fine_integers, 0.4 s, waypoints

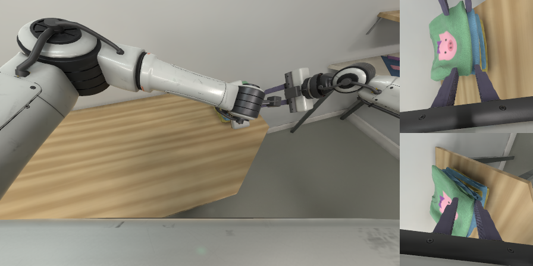R 579 -255 896, 54 45 -72, -71 -23 -67, 36. L 535 -121 896, 70 -10 -71, -71 -23 -67, 36. Base. Head 0 54. Camera 143 0 1265, 59 0 -81, 0 -100 0
57910,-25534,89624,-19990,13088,-2827,3600,53526,-12073,89615,-19922,16454,-9132,3557,0,0,0,-6,9436

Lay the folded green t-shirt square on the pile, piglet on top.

57171,-25787,89909,-20001,13070,-2834,3600,52759,-12340,89924,-19935,16436,-9129,3558,-9,-1,-1,11,9431
